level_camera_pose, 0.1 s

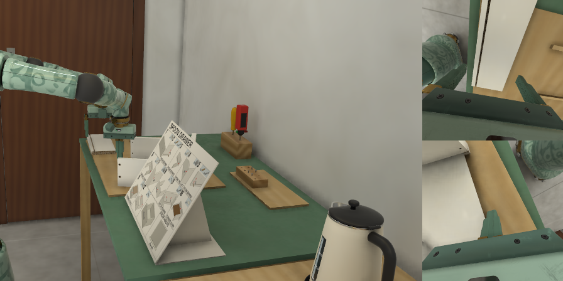R -300 572 1662, 2 100 0, -100 2 0, 0. L -427 567 1928, 0 100 0, 95 0 31, 110. Base. Camera 644, 2 28 96, 100 -7 0
R425643666502600500400502500000 L393642732500600500595500531110 B500500500

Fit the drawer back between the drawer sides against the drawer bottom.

L393648732
